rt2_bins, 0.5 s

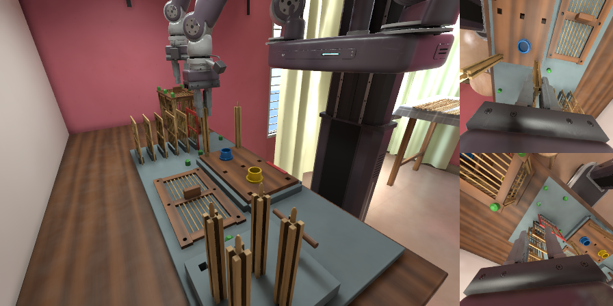R 370 -412 1046, 0 0 -100, -71 70 0, 34. L 401 -158 976, 1 -1 -100, 100 0 1, 17. Base. Camera 650 434 1137, -45 -79 -43, -86 51 -3

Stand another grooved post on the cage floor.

0 128 128 128 128 128 128 162 128 127 122 128 128 128 255 128 128 128
